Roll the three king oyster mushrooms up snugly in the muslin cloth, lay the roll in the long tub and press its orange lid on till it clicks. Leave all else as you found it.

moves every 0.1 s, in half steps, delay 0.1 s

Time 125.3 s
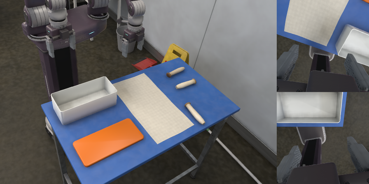C543 R433667476501600499428500430094e398577526 L512682508501600500428501430094e482592561

B545528477
B550531474
B554533472
B555533471
B555533471
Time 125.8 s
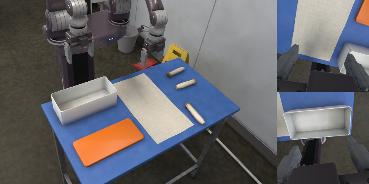C543 R455667466501600499422500438094e422577520 L537683490501600500422500437094e508592548

L500498502 B553532472
B549530474
B543527477
B536523481
B528517485
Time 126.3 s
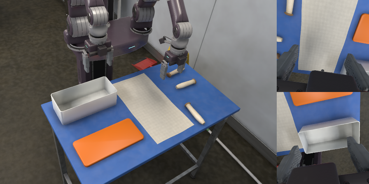C543 R475668454500600500416500446094e447577511 L558683470500600500416500445094e536592530

B518511490
B508505496
hold
hold
hold
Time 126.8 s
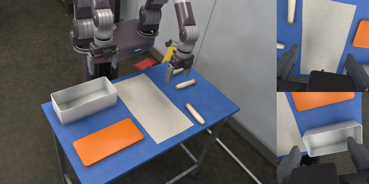C543 R479667451500600499415500448094e454577508 L562683465500600500415500447094e544592524

hold
hold
hold
hold
hold
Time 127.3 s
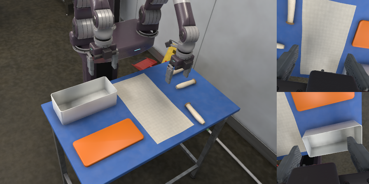C543 R479668451500600500415500448094e455577507 L563683465500600500415500447094e544592523

R503502505500492498500 L505506505500500500460
R513508505500482498500 L513516507500500500460
R525514506499466496500 L524532512500500500469
R533518508500454492500 L531544517500502500500
R537520510500446492500 L536548523
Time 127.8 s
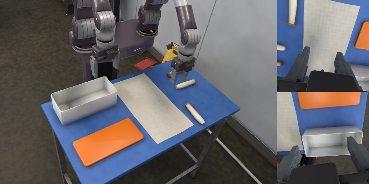C543 R483670452503600500426502432094e455578506 L566688467500600500415500448052e546593522

R539522511498444491500 L536550523
R541522511498444489500 L536552523500502500500
R539522511500444490500 L538552521
R539522511500444490500 L539552519
R539522511500442490500 L537552519498502498500
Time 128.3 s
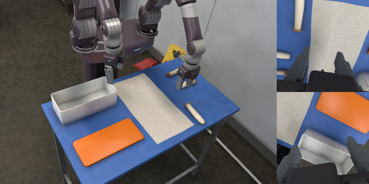C543 R494677454510599503472506404094e459579502 L577703472500600500414500449052e553599519

R538522513500442490500 L536550521
R538522513498444489500 L536550523
R538522513498444489500 L538550521500502500500
R539522511498444489500 L538552521
R537522510500444490500 L536552521
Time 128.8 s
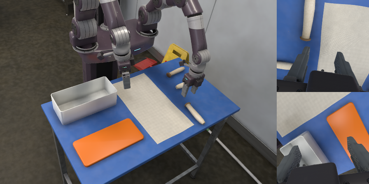C543 R505683457515598509526505404094e465582495 L588718477500600500413500451052e562607516

R536522512500442492500 L536552521
R534522512498444491500 L534550520498502498500
R530518511498450491500 L532544520
R523514509500464492500 L524532514
R513508505501476494500 L514520509
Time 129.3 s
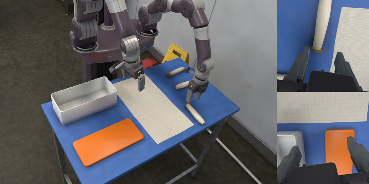C543 R515689459516597517570501428094e473586489 L597731482500600500413500451052e571617515

R505502503500488498500 L505508505500500500500
R500500502 L500500502
hold
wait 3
R497498503
L498496502
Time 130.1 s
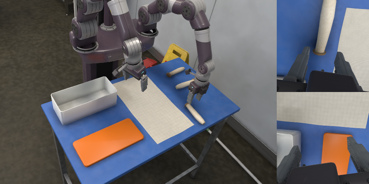C543 R516690459516597518575500434094e475587488 L599733482500600500413500451052e573619514

hold
R498498502
hold
R498498502
L500502498500500500497
R498498502 L504510493
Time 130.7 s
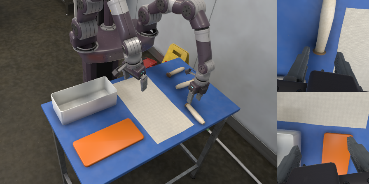C543 R516690459516597518575500434094e474587488 L599733482500600500413500451052e573619514

L510524484500500500497
L519538471
L521544470500498498497
L516546473
L511542480498500500497
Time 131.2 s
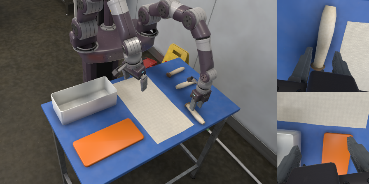C543 R516690459516597518575500434094e474587488 L603743476500600501413500451043e575629510

L506536491498500500500
L502528498498500500497
L500518500
L498510500
hold
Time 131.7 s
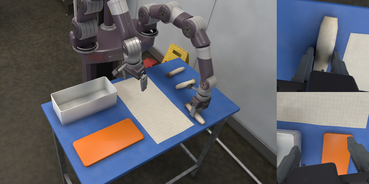C543 R516690459516597518575500434094e474587488 L604751474500600500413500451037e577638508

hold
hold
L500498502500500498497
L500498502500500498496
L498498500500500500497
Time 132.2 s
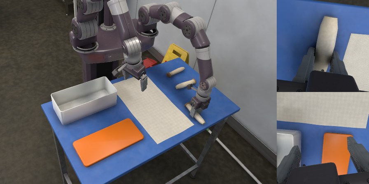C543 R516690459516597518575500434094e474587488 L604751474501600500413500451032e577639508

hold
L498498502500500500497
hold
L498494502
L496486501
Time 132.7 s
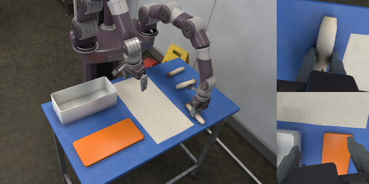C543 R516690459516597518575500434094e474587488 L604751474500600500413500451030e577639507

L489474502
L485462503
L483454502
L481452502
L485458501
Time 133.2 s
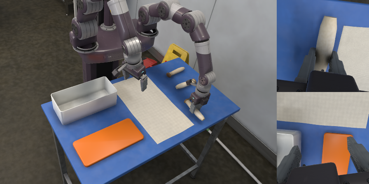C543 R516690459516597518575500434094e474587488 L601743474501600500413500451030e575632508

L489470502
L493484503
L496492501
hold
hold
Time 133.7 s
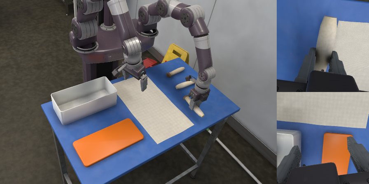C543 R516690459516597518575500434094e474587488 L599737474500600500413500451030e573626510

hold
L491496502500508500500
L481492504500520500500
L466486505500534500500
L455484506500548500500
L449486507500556500500
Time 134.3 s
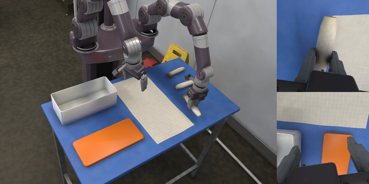C543 R516690459516597518575500434094e474587488 L595736474500600500407500464030e570623510

L445488508500558502500
L445492508500558502500
L447496506500558500500
L447498508500560500500
L445498508500560500500
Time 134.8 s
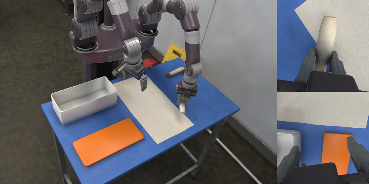C543 R516690459516597518575500434094e474587488 L581734476500600500402500518030e562618509

L439500509500558502500
L430502509500558502500
L424502509500556500500
L424508511502554500500
L432522509500542500500
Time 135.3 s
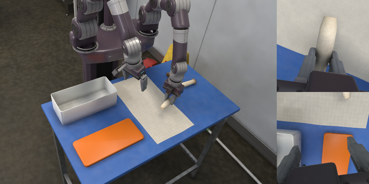C543 R516690459516597518575500434094e474587488 L563735478500600500426501568030e552615508

L447536508500528502500
L464548506
L479554503500504500500
L491546502500500500500
L498534502
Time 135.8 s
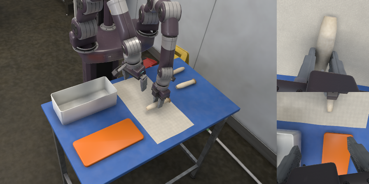C543 R516690459516597518575500434094e474587488 L551745480500600500444500583030e545622502

L500520502
L499508504
hold
L500498502
hold
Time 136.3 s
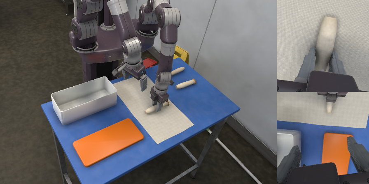C543 R516690459516597518575500434094e474587488 L550751480500600500444500583030e545627500

hold
L500498502498500500510
hold
L500498502500500500500
L500490502
L500478502
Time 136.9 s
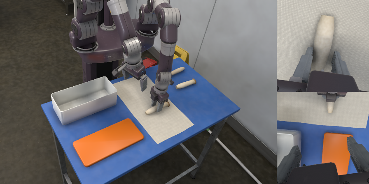C543 R516690459516597518575500434094e474587488 L550751480500600500444500583040e546627500

L504462511
L511450525500500500512
L523450552
L538458578
L548472597500498500500
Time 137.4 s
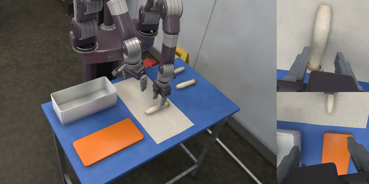C543 R515690459516597518575500434094e474587488 L553741485500600499444500583052e547617506

L553484610
Re500502498 L556492615502496500500e567482550
L556496615e572488553
Re502500500 L554496615500496500500e567494575
Re500500498 L554496615e552496596
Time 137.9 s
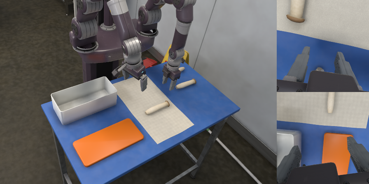C543 R516690459516597518575500434094e474587488 L568736514500600500442500582052e563609521

Re500500498 L556494615502496500500e539498607
L556494613
L557494611502496498500
L559492612500496498500
L559490610
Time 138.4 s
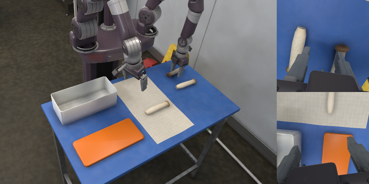C543 R516690460516597518575500434094e475587488 L583736545500600499439501579052e578609547

L555492601502498498500
L542492577
L529492552502498498500
L515494526
hold
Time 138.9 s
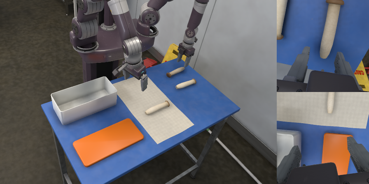C543 R516690460516597518575500434094e475587488 L595735568500600498438501578052e588608568

hold
hold
L495504497502500500497
L487514493502498500496
L474526488500498500497
